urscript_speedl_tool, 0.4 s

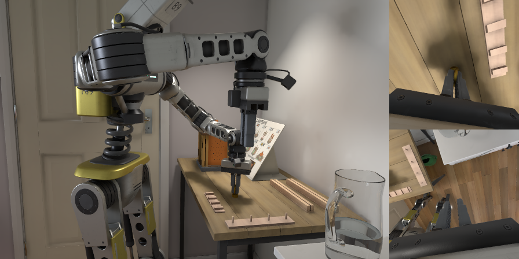R 121 112 616, 0 100 0, 13 0 -99, 16. L 169 391 1046, 0 100 0, -94 0 34, 6. Base. Camera 1199, 0 14 99, 100 -2 0

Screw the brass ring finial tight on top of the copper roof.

speedl(in_tool([0.000, 0.000, 0.000, 0.00, 0.00, 0.00]), a=5) # right
rq_move(219) # right
speedl(in_tool([-0.002, 0.000, -0.035, 0.00, 0.00, 0.00]), a=5) # left
rq_move(254) # left
set_base([0.000, 0.000, 0.000])
